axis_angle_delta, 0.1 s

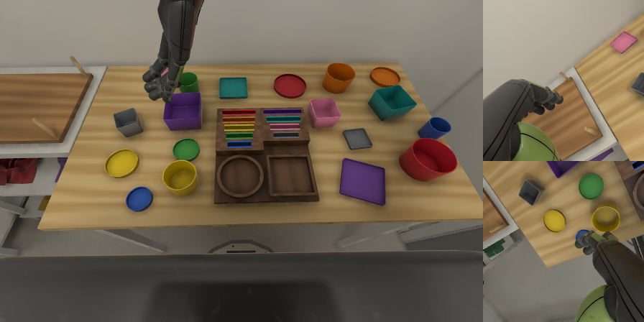R 328 161 365, -28 94 -18, 22 -12 -97, 96, tips 15 -36 106, 21 130 107, 4 130 108, -13 131 104, -30 124 84. L 340 477 328, 0 0 -100, -100 0 0, 96, tips 15 12 123, 21 -106 124, 4 -106 125, -13 -107 122, -28 -104 102. Base. Head -1 61. Camera 87 2 506, 49 -1 -87, -1 -100 0

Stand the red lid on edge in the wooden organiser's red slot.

right position: 1.9 2.1 1.4; rotation: 0.70 0.50 -0.51 18.7; thumb: -0.1 -0.1 0.0; index: 0.0 0.0 0.0; middle: 0.0 -0.1 0.1; ring: 0.0 0.0 0.0; little: 0.0 0.1 -0.1
left position: 0.0 0.0 0.0
base: 0.0 0.0 0.0
head: 0.1 0.0
